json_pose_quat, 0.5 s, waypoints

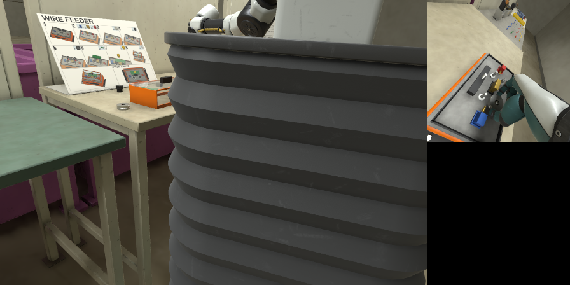R 325 -769 947, 0 1 -100, -34 -94 -1, 20, tips 16 22 124, 15 70 125, 7 45 62, -10 43 56, -22 42 51. Base. Camera -6 410 1089, 25 -89 -38, -96 -29 6
{"arm": {"position": [0.325, -0.769, 0.947], "rotation": [0.003, -0.985, 0.174, 0.000], "gripper": 0.020, "thumb": [0.016, 0.022, 0.124], "index": [0.015, 0.070, 0.125], "middle": [0.007, 0.045, 0.062], "ring": [-0.010, 0.043, 0.056], "little": [-0.022, 0.042, 0.051]}, "base": [0.000, 0.000, 0.000]}

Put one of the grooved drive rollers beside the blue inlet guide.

{"arm": {"position": [0.325, -0.770, 0.939], "rotation": [0.000, -0.985, 0.174, -0.001], "gripper": 0.007, "thumb": [0.016, 0.023, 0.124], "index": [0.016, 0.067, 0.125]}}
